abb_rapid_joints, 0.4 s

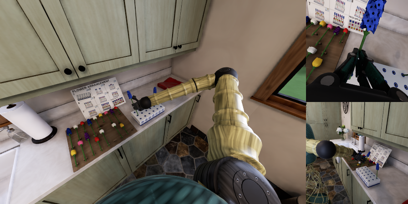R joints 104 60 56 122 30 48 85, 770 -262 164, 75 10 -65, 13 -99 0, 5. Torso joints 823. Base. Camera 123 -46 762, 65 -41 -64, -53 -85 0
MoveAbsJ [104.4,59.9,55.5,122.3,29.6,48.3,84.7], vmax, fine, tool0;
g_MoveTo 4.9;
Set_torso [823.0];
Set_base [0.0,0.0,0.0];

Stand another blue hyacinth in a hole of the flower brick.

MoveAbsJ [96.1,70.8,59.8,119.3,0.2,39.2,96.5], vmax, fine, tool0;
g_MoveTo 0.3;
Set_base [-0.1,0.0,0.0];
